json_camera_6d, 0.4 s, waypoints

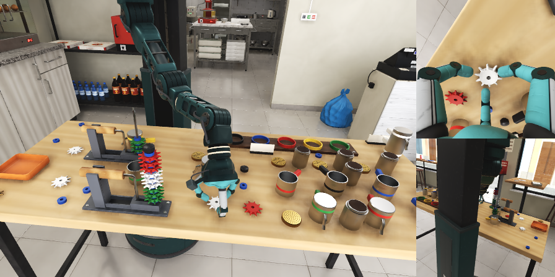R 26 186 689, -3 86 51, -18 -51 84, 50, tips 0 -33 138, 29 17 138, -29 17 138. Base. Camera 521, 3 -86 -51
{"arm": {"position": [0.026, 0.186, 0.689], "rotation": [-0.984, 0.067, -0.166, -0.177, -0.506, 0.844], "gripper": 0.050, "thumb": [0.000, -0.033, 0.138], "index": [0.029, 0.017, 0.138], "middle": [-0.029, 0.017, 0.138]}, "base": [0.000, 0.000, 0.000]}

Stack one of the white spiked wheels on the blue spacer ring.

{"arm": {"position": [0.026, 0.198, 0.696], "rotation": [-0.984, 0.061, -0.168, -0.175, -0.504, 0.846], "gripper": 0.050, "thumb": [0.000, -0.033, 0.139], "index": [0.029, 0.017, 0.138], "middle": [-0.029, 0.017, 0.138]}, "base": [0.000, 0.000, 0.000]}
